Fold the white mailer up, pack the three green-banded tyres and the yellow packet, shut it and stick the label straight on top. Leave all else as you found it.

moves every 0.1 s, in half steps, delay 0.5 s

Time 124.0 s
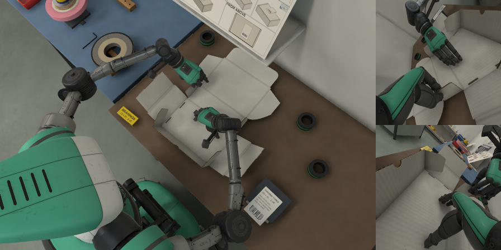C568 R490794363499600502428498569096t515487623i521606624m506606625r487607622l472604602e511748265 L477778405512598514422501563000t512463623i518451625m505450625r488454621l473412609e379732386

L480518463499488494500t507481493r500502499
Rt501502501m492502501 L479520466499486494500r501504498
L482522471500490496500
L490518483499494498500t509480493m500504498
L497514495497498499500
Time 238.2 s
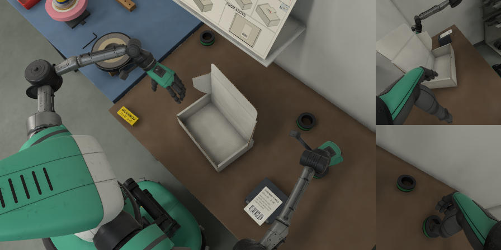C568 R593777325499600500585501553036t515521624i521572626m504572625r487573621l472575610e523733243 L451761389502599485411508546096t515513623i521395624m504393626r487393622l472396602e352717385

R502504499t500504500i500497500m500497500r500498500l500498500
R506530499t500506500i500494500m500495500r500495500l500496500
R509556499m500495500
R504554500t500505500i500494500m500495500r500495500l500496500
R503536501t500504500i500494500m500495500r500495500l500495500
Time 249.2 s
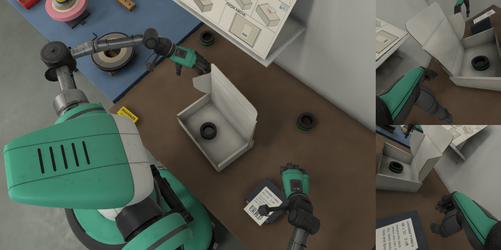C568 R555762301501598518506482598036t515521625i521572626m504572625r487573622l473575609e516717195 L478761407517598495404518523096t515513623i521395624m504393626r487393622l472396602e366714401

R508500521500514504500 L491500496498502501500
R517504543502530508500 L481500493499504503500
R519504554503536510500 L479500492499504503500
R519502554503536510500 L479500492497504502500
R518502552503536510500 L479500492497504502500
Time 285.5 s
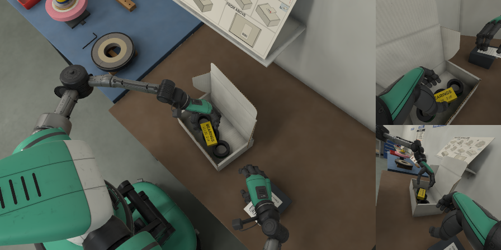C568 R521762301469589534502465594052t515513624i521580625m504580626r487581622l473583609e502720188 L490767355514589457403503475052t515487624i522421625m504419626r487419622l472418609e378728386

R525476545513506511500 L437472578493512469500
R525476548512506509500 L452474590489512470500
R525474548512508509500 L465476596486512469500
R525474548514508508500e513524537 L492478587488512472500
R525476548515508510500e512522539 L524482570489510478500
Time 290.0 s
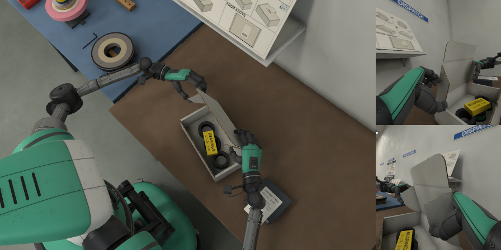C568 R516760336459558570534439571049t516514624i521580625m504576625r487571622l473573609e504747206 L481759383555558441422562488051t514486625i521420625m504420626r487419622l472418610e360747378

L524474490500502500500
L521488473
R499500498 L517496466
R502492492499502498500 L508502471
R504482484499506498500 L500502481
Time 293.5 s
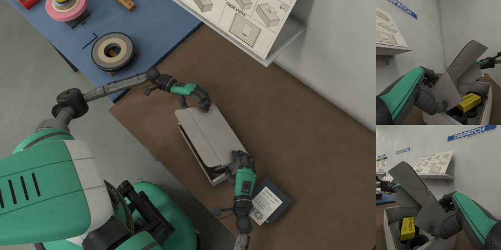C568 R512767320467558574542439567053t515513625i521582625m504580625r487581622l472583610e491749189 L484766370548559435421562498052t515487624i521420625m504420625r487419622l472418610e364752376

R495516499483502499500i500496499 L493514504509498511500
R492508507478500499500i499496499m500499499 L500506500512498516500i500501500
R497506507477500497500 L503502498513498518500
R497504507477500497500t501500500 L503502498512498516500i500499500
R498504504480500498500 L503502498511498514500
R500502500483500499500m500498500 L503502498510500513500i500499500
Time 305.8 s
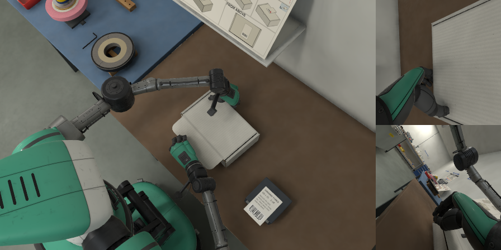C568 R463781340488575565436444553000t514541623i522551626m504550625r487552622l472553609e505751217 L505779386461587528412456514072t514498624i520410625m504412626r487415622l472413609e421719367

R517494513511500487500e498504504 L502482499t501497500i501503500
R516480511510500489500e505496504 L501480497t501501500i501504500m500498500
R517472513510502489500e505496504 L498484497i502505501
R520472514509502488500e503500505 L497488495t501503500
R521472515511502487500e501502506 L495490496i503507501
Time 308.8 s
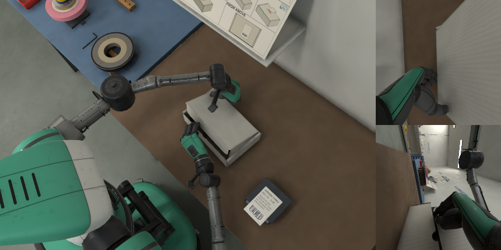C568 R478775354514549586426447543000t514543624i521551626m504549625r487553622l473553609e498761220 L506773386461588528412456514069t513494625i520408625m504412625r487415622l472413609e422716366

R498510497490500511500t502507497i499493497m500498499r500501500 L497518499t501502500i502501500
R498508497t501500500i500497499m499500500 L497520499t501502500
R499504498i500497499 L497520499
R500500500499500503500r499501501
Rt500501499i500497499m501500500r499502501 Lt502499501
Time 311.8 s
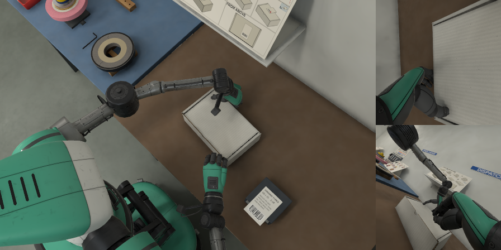C568 R496762320506567574504426567000t515542623i522552626m504550625r488551622l473553609e504722191 L508780386460587528412455514069t513499624i520414626m504415625r487419622l472417609e425720362

R500500504
R501500506
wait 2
Rt500502499
hold
Rt500500499i499500500m500499499
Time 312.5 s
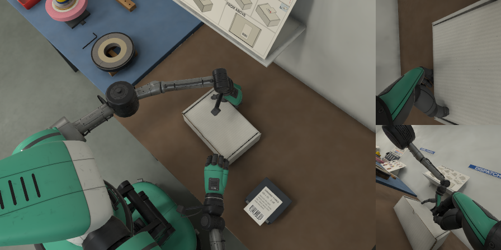C568 R496762320506567574506426567000t515542623i522552626m504550625r488551622l473553609e503721190 L508780386460587528412455514070t513499624i521413626m504415625r487419622l472417609e425720362

Rt500489503i501514503m500493492r500496497l500499500
Rt500473504i498534503m501488475r502486482l505492493
Rt497456501i498546499m502492460r503483461l509483475
Rt500460498i495535496m501500463r502493453l507486459
Rt501472496i495521495r500504467l501496462
Rt502486497i496510497r499506485l499503480
Rm500502497l499502493
Ri499503499m500502497l500500498
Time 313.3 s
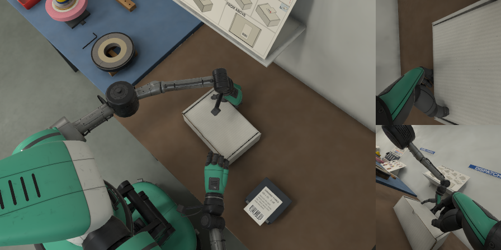C568 R496762321506567574505426567017t515525627i521575629m506539607r490540610l476547605e503721190 L508780386460587528412455514070t513499624i521413626m504415625r487419622l472417609e425720362

Rt500499500r500501499
Rl500500498
hold
hold
Rt500504501i500495501l500501499 L501468506t502491501i500502500e495478508
Rt500510501i500490501 L498428508496500498500t503480500i500507500m500503500
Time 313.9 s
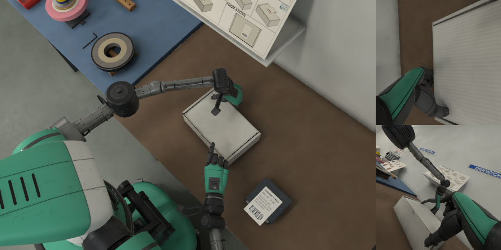C568 R496762321506567574505426567071t515488623i515604624m506543575r490539567l479538562e503721190 L508780386460587528412455514070t513499624i521413626m504415625r487419622l472417609e425720362

Rt500512501i500489501 L484418512490498492500t502471497i500514499m500507499r500496500l500496500
Rt500513500i500487500 L461438512484494486500t502468493i499517498m500510498
Rt500512500i500487500 L440456517478490483500t500511500i500495500m500498500
Rt500512500i500487500 L429470522474490481500
Rt500513500i500487500 L449484517481494488500t499523503
Rt500512500i500488500 L480494505491496496500
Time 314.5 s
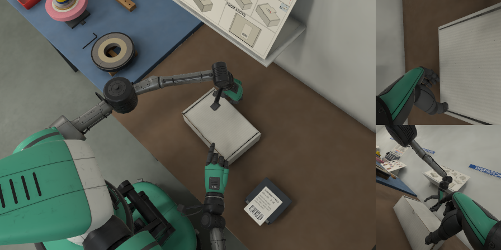C568 R497762321506567574505426567060t515495624i515597625m506544575r490540566l478539560e503721190 L507771387461588527411456515053t515485625i521418626m504416625r487419622l472416609e424716363

Rt500510500i500495500
Rt500502500i500496500
Rt500502500
Ri500497500
Ri500499500
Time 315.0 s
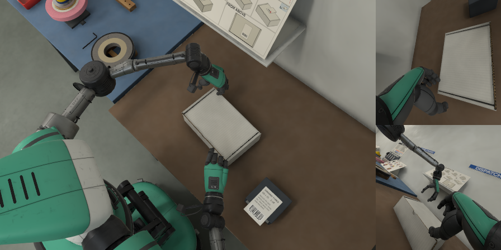C568 R496761321506567574505426567031t515514624i515577625m506544575r490540566l478539560e503721190 L494762391473596510405471515058t515489624i521416626m504416625r487415622l472413609e404715380

R499500498t500505499i500495499m500500499r500500499 L503500501
R498500497t501512498i501488498m500500497r500500497l501500498 L498498504
Rt500501500i500501500m501500500r500499500l501500500 L468488510490496492500
Rm500500501r500500501 L444482515482492485500
R498498501t499494501i499507501l500500501 L456486513486494488500
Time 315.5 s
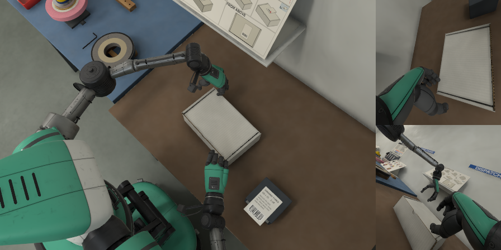C568 R496762321506567574505426567022t515521624i515571625m506544574r490540566l478539560e503721190 L495762390472596509405471514059t515490624i521416626m504416625r487415622l472413609e403715380

hold
L502500499498500501500
hold
L500500500
hold
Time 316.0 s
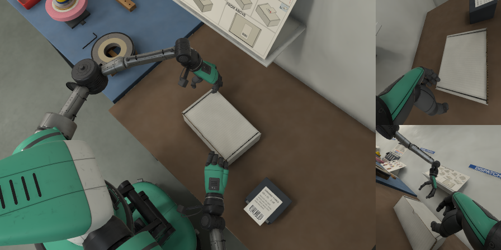C568 R496762320506567574505426567018t515524624i516570625m506543574r490540566l479539559e503721190 L488760392479598501403479513059t515490624i521415626m504416625r487415622l472413609e395717383

hold
R497498499 L498498501
hold
R499500498
R499500498
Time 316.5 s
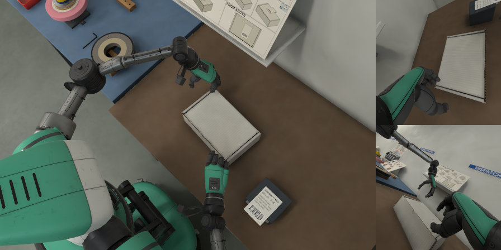C568 R496762320506567574506426567020t515522624i515571625m506544574r490540566l479539560e503721190 L487760392479598499403479513059t515490624i521415626m504416625r487415622l472413609e393717384

hold
hold
B498504497
B494513489
B490524479
R492496502499498498500 L490498503 B487533473
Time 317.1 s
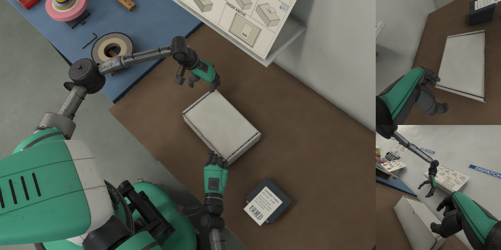C568 R496761320506567574505426567020t515522624i515571625m506544574r490540566l479539560e503721189 L487760392479598499403479513059t515490624i521415626m504416625r487415622l472413609e393717384

B485535471
B486531474
B491522481
B496510491
hold
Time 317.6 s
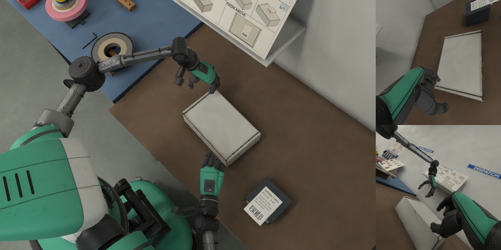C568 R492762319509567574508426566020t515522624i515571625m506544574r490540566l479539560e495721188 L486760391479598501404479517059t515490624i521415626m504416625r487415622l472413609e391717386

hold
hold
hold
hold
hold
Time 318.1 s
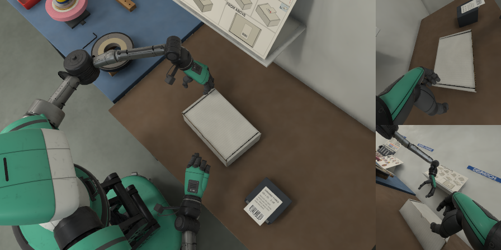C568 R483761318514567573512426566020t515522624i515571625m506544574r490540566l479539560e476721187 L482760391479598502405479523059t515490624i521415626m504416625r487415622l472413609e387717393

hold
R517512466505514497500
R531524432510528494500
R536528417513534494500
R537528419513534494500
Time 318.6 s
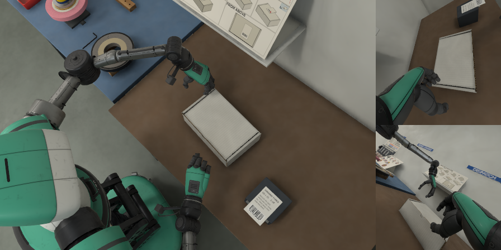C568 R483761318514567573512426566020t515522624i515571625m506544574r490540566l479539560e476721187 L482760391479598502405479523059t515490624i521415626m504416625r487415622l472413609e387717393

R538530421512534493500
R539532422512536493500
R541530421512536493500
R539528422512534493500
R540528427510530494500
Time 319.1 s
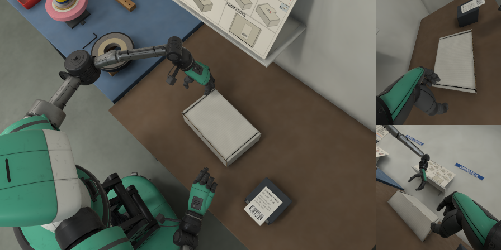C568 R490766304530561573522421557020t515522624i515571625m506544574r490540566l479539560e471717182 L482760391479598502405479523059t515490624i521415626m504416625r487415622l472413609e388717393

R540524436509526495500
R543518448505518497500
R542514458503510498500
R544510464
R543508467
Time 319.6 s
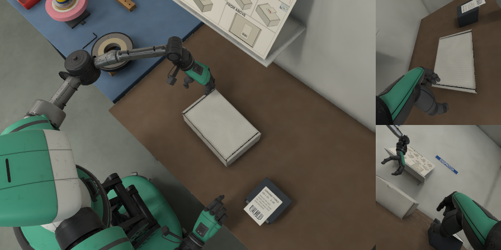C568 R502773283556551566532414539020t515522624i515571625m506544574r490540566l479539560e467715179 L482760391479598502405479523059t515490624i521415626m504416625r487415622l472413609e387717393

R542506470500502500500
R539504472
R525502483
hold
R500500500
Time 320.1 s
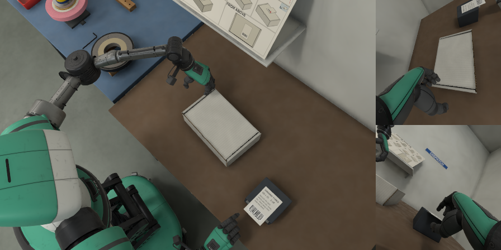C568 R515778270564547561534412532020t515522624i515571625m506544574r490540566l479539560e467714178 L482760391479598502405479523059t515490624i521415626m504416625r487415622l472413609e387717393

hold
hold
hold
R517500513t500506500i500496500
R534500526
R539498530i500496500
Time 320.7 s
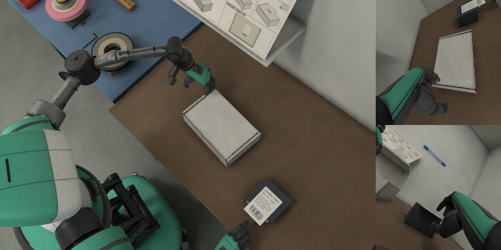C568 R521778266564547561534412532020t515522624i515571625m506544574r490540566l479539560e466714178 L482760391479598502405479523059t515490624i521415626m504416625r487415622l472413609e387717393

R534498529t500504500i500495500
R521498520t500504500
R511498510t500504500i500495500
R503498505t500504500i500495500
R501498502t500504500i500495500
R500498500t500504500i500495500
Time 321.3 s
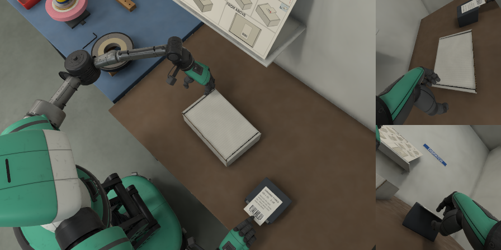C568 R527779271564547561534412532013t515528624i515568625m506543574r490540566l479539560e469717180 L482760391479598502405479523059t515490624i521415626m504416625r487415622l472413609e387717393

Rt500504500i501495500
Rt500504500i501495500
R499498498t500504500i501495500
Rt500504500i500496500
R500498500i500500499
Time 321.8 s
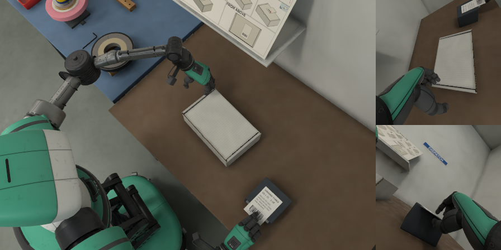C568 R530778274564547561534412532003t515534624i516560626m506543574r490540566l479539560e470719181 L482760391479598502405479523059t515490624i521415626m504416625r487415622l472413609e387717393

Rt500505498i501493497r500500499
Rt501510496i502488495m500500497r500500497l500500498
Rt501513495i503484494l501500497
Rm500500497r500500497
R498496501t501511496m500500497r500500497l501501497
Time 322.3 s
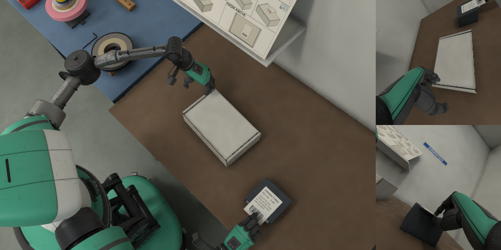C568 R530778274564547561534412532000t515538625i516555626m506543574r490540566l479539560e470718181 L482760391479598502405479523059t515490624i521415626m504416625r487415622l472413609e387717393

R498486501m500500497r500500497
R498474501m500500497r500500497l500500498
R499468503m500500497r500500497l500500498
R501462502
R504458502m500500497r500501497l500501498
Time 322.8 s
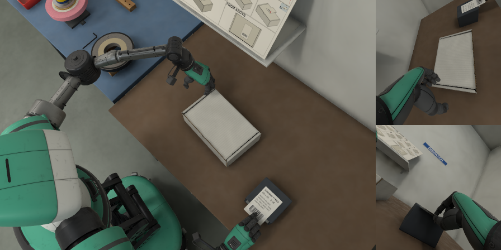C568 R530778274564547561534411532000t516542624i518554625m506544571r490540563l479539557e470718181 L482760391479598502405479523059t515490624i521415626m504416625r487415622l472413609e388717393

R508454505
R511452510
R504444507m500501498r499501499l500501499e478484483
R494434494e466470479
R488442488
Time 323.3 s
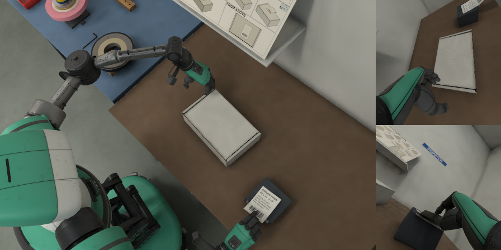C568 R530771274564547561534412532000t516542624i518552625m506544566r490540559l479540554e468715180 L482760391479598502405479523059t515490624i521415626m504416625r487415622l472413609e387717393

R491474494t502511496r500502499l500501499
R500496500
hold
R500498500
hold
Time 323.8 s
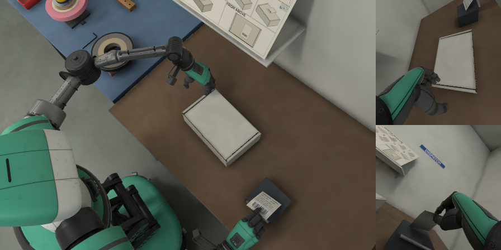C568 R531757275564547561534412532000t516542624i518552625m506545563r490542557l478541552e463709176 L482760391479598502405479523059t515490624i521415626m504416625r487415622l472413609e388717393

hold
R487500536504502502500 L505500497500502500500
R471500576505504504500 L511500495
R465500596505506504500 L516500495500504500500
R465498596505506504500 L513500499500504500500
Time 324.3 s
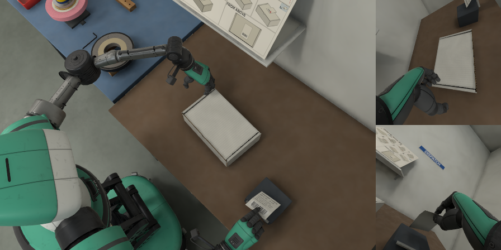C568 R531755275564547561534412532000t516542624i518552625m506545563r490543556l478542551e462708175 L482760391479598502405479523059t515490624i521415626m504416625r487415622l472413609e388717393

R465498596505506504500 L512498497500504500500
R464498595505506504500t503511496i500488495 L511498495500504500500
R463498593505506504500 L511498495500504500500
R463498593507506503500e546560584 L511500495
R464498595505506504500e543558593 L512500497500504500500
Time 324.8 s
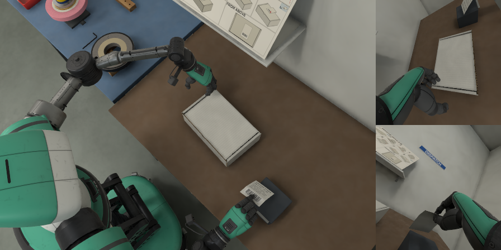C568 R526755288565547560537412529000t516542624i518552625m506545563r490543556l478542551e469714180 L484760390479598502405479525059t515490624i521415626m504416625r487415622l472413609e390717392

R464498595505506504500e534556599 L512500497
R464500592505506504500 L514500496500504500500
R464496592505506504500 L512496497502504499500
R463498593505506504500 L511498495
R464498595506506506500e500538612 L511500495500504500500
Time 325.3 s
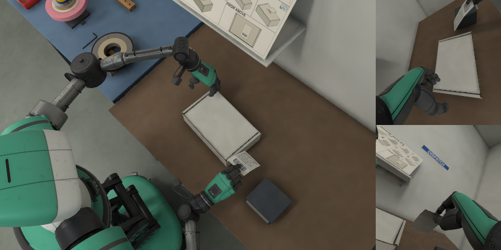C568 R515755316566546559542412522000t515542624i517552625m506545563r490543556l478542551e484734204 L488760389479598503406479528059t515490624i521415626m504416625r487415622l472413609e394717389

R466498593506506506500e493530612 L512500497
R466498586505506504500e484524601 L512500497500504500500
R478498553
R492498517
hold
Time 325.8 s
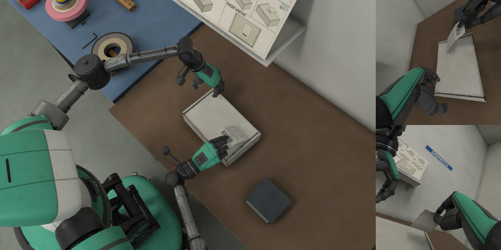C568 R506755339568546557546413516000t515542624i517552625m506545563r490543556l478542551e487746226 L491760389479598504407479531059t515490624i521415626m504416625r487415622l472413609e398717387

hold
hold
L500500500
R500500500
L502498499
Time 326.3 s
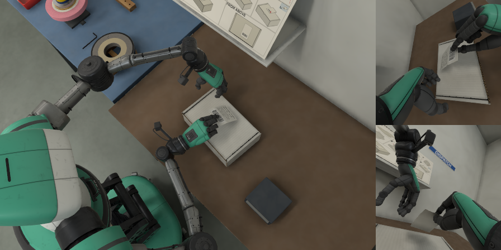C568 R500754356569547556549414511000t515542624i517552625m506545563r490543556l478542551e485751247 L493760389479598504408479534059t515490624i521415626m504416625r487415622l472413609e400716385

R502500499
hold
L500500500
hold
R500504500499496498500 L504500495500502500500
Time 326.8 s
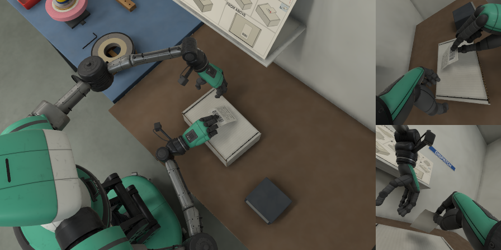C568 R500754356569547556549414511000t515542624i517552625m506545563r490543556l478542551e485751246 L493760388479598504408479534059t515490624i521415626m504416625r487415622l472413609e400716385

R502512499494488494500 L511502487500506500500
R502522499494484494500 L516502481500510500500
R498526497496490498500 L521502480500510500500
R493530492499496498500 L521502480500510500500
R484532489 L518504480500512500500
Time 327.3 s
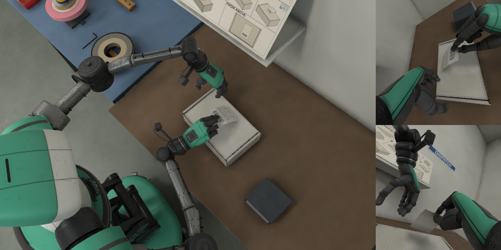C568 R500755356569546556549414512000t515542624i517552625m506545563r490543556l478542551e485751246 L494760388479598504408479534059t515490624i521415626m504416625r487415622l472413609e401716385

R482532485 L519508477499512498500
R484534486 L520516471499514498500
R486536488e495510496 L520528464502516499500
R488538491e495508499 L521536457502518499500
R494528494 L516538465500516500500
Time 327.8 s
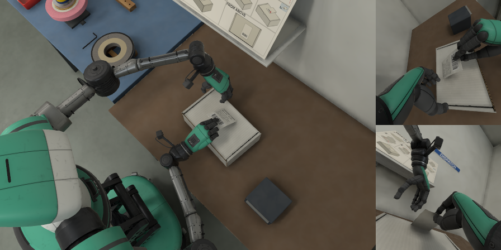C568 R499762355565546560545413518000t515542624i517552625m506545563r490543556l478542551e485751242 L499761384479598506412479542059t515490624i521415626m504416625r487415622l472413609e406716380

R496514498 L508530483
L502528496
L500524500
L498520501
hold
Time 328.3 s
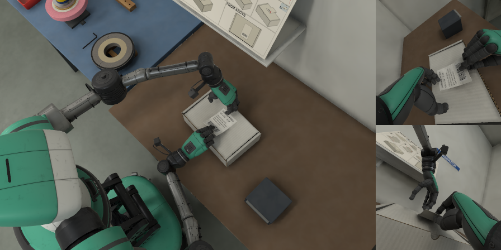C568 R495771352565546560545413518000t515542624i517552625m506545563r490543556l478542551e483754240 L504768375481598509419479554059t515490624i521415626m504416625r487415622l472413609e413718373

R500500500 Lm500498501
Lm500497501
Li500497500
Rt502506498i501494498 L497508502m500496501
Rt499500500i500499500 L498492501i500496500m500495501
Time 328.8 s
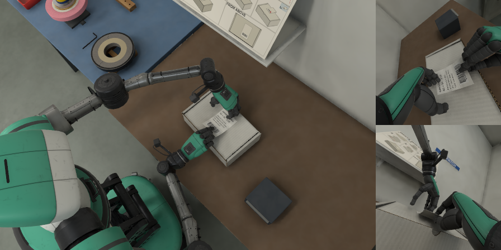C568 R495772352565546560545412518000t515542624i517552625m506545563r490543556l478542551e483755240 L505772373483598508419481556058t515490624i521417625m504418625r487415622l472413609e415721371

R503498501t500499500i500501500 L492484495500500500500
Rt500498500i500501500 L478490483495500491500i500499500e456510550
Rt501498500i500502500 L468502482489500486500i500501500m500501500
Rt501497500i500503500 L470510485487500487500m500502500
Rt501491500i499508500m500499504r500498504l500498503 L480512491490500487500
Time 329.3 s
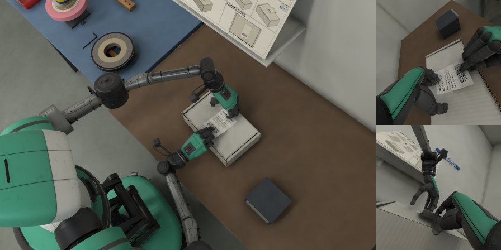C568 R495772352565546560545412518000t515542624i516553625m506545563r490543556l478542551e483755240 L505772373482598508419481556059t515491624i521416625m504417625r487415622l472413609e414721371

Rt501489500i499508500r500499503l500499503 L490518495491500489500i500501500
R500498500t501490500m500498505r500498507l500499503 L496520500491500489500
R498498501t501493500i499503500m500500506r500500504l501498504 L497522502491500489500
R499498503494498506500m500500505r500500504 L495522503493500492500
R501498502487496517500m500501504r500500502l501499503
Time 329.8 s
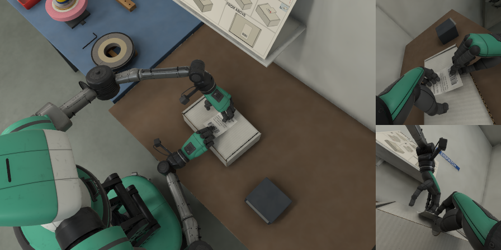C568 R495772352565546560545412518000t515538624i517555625m506545563r490543556l478542551e483755240 L500772370492600502418492557061t515491624i521415625m504415626r487415622l473413609e404725381

R507498503482496525500t500498501r500500502
R508498505479496527500t500500501m500500502l500500502 L501520502t501502500
R507498503479496527500t499501501r500499501
R507498503481494526500t499501501r500499501l500500502e515474498
R505498504481494523500t499502500r500499501e505488497 Lt502501501
